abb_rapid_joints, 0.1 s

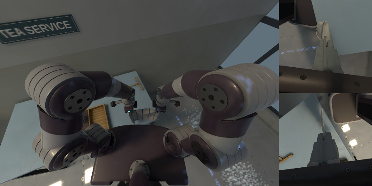R joints -18 -12 31 134 0 27 -72, 259 -124 322, 1 0 -100, -100 -1 -1, 2. L joints -34 -11 37 125 0 30 -56, 256 61 319, 0 1 -100, 100 0 0, 2. Torso joints 854. Base. Head 0 57. Camera 12 0 916, 54 0 -84, 0 -100 0
T_ROB_R: MoveAbsJ [-18.4,-12.1,31.2,133.8,-0.2,26.5,-71.8], vmax, fine, tool0;
T_ROB_R: g_MoveTo 2.5;
T_ROB_L: MoveAbsJ [-33.6,-11.3,36.9,124.5,-0.5,30.0,-55.9], vmax, fine, tool0;
T_ROB_L: g_MoveTo 2.2;
Set_torso [853.8];
Set_base [0.0,0.0,0.0];
Set_head [0.0,57.1];

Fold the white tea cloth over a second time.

T_ROB_R: MoveAbsJ [-18.4,-12.1,31.2,133.8,-0.1,26.5,-71.9], vmax, fine, tool0;
T_ROB_R: g_MoveTo 2.2;
T_ROB_L: MoveAbsJ [-33.6,-11.2,36.9,124.5,-0.5,30.0,-55.8], vmax, fine, tool0;
T_ROB_L: g_MoveTo 0.0;
Set_base [-12.5,-9.2,6.1];
